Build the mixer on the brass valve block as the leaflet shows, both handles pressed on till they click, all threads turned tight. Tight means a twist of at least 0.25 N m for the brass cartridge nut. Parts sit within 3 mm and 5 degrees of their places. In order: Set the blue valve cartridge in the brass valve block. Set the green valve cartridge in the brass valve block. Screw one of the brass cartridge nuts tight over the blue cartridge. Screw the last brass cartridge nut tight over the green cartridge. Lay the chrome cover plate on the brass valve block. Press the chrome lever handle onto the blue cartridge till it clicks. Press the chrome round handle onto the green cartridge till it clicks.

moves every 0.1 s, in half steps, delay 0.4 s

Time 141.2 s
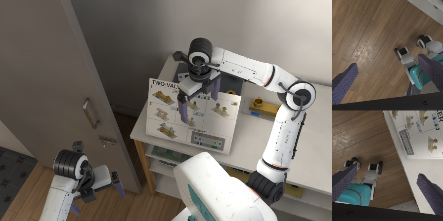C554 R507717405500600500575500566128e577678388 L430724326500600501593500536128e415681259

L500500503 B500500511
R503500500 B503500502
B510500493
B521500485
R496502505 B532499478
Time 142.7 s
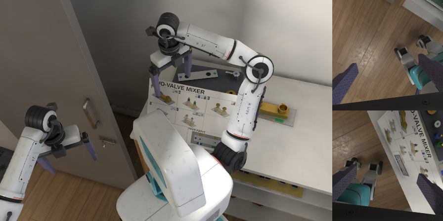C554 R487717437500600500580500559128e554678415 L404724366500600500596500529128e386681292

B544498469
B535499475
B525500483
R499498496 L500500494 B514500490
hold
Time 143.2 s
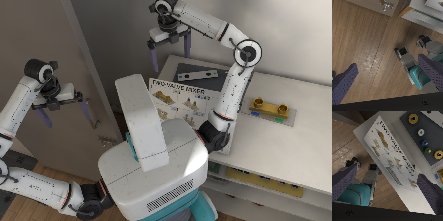C554 R487717464500600500589500546128e549678432 L393724406500600500599500514128e365681338

hold
hold
hold
hold
hold
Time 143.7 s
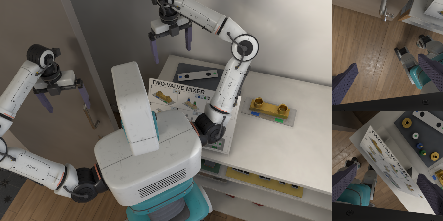C554 R487717472500600500591500542128e548678438 L391724418500600500600500509128e358681355

R501504502
R503516511498496499500e506514516
R506528524498494501500e510526532
R511540536496492501500e514538541
R516552541496490501500e519548546
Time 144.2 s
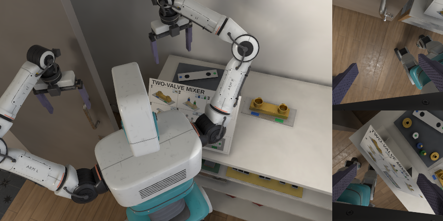C554 R487717472500600500591500542128e548678438 L392724417500600500600500509128e358681354

R519564546497492503500e524560550
R524572550497492505500e531570547
R534580554497494503500e532578543
R540584554499496504500e536584536
R549588552e541586527
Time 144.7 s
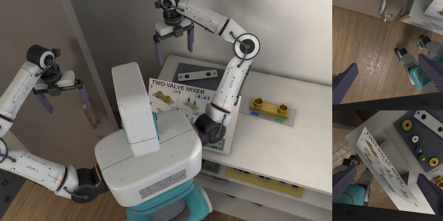C554 R490727480499600497587502549128e551686447 L392724418500600501600500509128e358681354

R556586548501504502500e544584515
R563584543502506501500e542580505
R567578536504508499500e541572494
R569568528505508497500e541560484
R566558523505508495500e533548484
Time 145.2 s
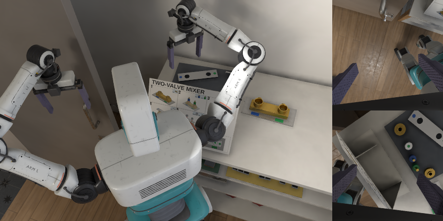C554 R501750494496600495585506552128e560708457 L392724418500600501600500509128e358681354

R560548517503508495500e527538484
R549536511503508495500e520530487
R534522505503506495500
R518510503
R506504502
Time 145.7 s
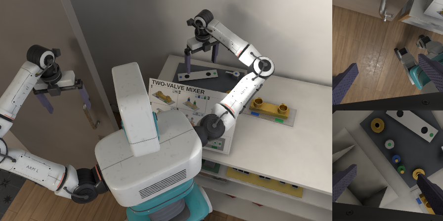C554 R519769503497600499589503545128e572726455 L392724417500600500600500509128e358681355

hold
R500500500
hold
R500506500500500500460
R500530500500500500460
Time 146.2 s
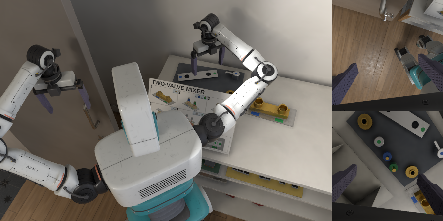C554 R526774504500600500591500542128e575731453 L392724417500600500600500509128e358681354

R500558500500500500460
R501586498498500499460
R501604498500500500460
R500602500500500500460
R500586500500500500460
R500562500499500502478
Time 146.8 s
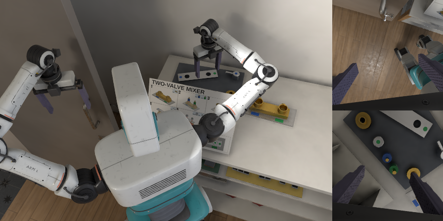C554 R526780504500600500591500542096e576733452 L392724417500600500600500509128e358681354

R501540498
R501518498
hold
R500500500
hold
